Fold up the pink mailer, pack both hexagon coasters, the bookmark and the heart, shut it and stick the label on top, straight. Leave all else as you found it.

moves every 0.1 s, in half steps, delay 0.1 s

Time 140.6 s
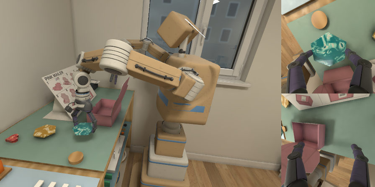C522 R455586513487590459508542590126t500425646i500574647e514515567 L444604393501600496411502545088t500555646i500450647e486518362

L519482613497570503500
L519484616498570504500
L522486616498570507500
L522490613500568508500
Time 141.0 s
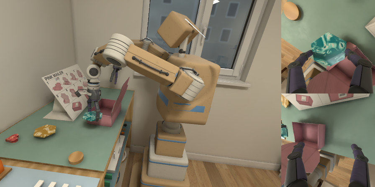C522 R455586513487590459508542590126t500425646i500574647e514515567 L447602414497600494438502578088t500555646i500450647e485514380

L523494614500568508500
L523498611501568510500
L525502613501568513500
L522504604502562511500
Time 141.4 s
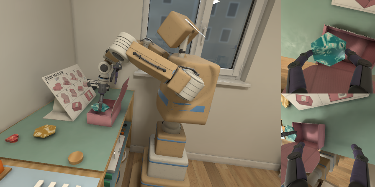C522 R455586513487590459508542590126t500425646i500574647e514515567 L450601438489599497482501598088t500555646i500450647e487512396

L514502566502540509500
L506498522
L501496499501502501500
hold
